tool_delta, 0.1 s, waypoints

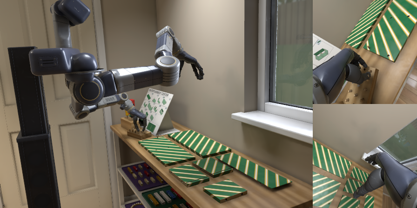R 147 151 1352, 0 100 0, 94 0 34, 96, tips 15 -12 123, 21 106 124, 4 106 125, -13 107 122, -28 104 102. L -131 505 1716, 0 100 0, -99 0 11, 7, tips 15 -31 124, 15 -63 125, 7 -44 74, -10 -40 66, -22 -39 60. Base. Camera 1330, -1 20 98, 100 6 0

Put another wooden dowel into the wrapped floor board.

R501499500500500500500 L501501516500499499501t501501500i500500500m500500500r500499500l500500500 B500500500
